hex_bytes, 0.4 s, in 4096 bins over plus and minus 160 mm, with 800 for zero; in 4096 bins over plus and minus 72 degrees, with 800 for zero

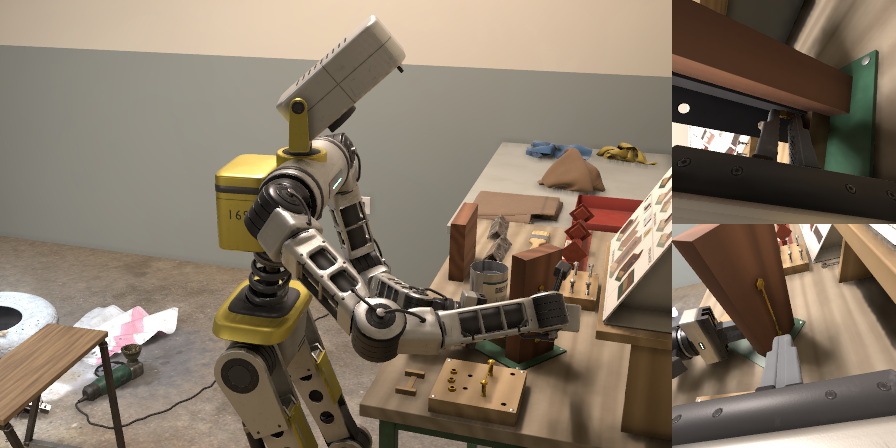R 403 704 1440, 24 47 85, 96 0 -27, 0. L 370 795 1581, 98 21 -4, -22 96 -16, 12. Base. Camera 1667, 0 33 94, 100 0 0

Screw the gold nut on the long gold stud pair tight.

800800800800800800FFF80A7C67EC5757FE60EC13800800800
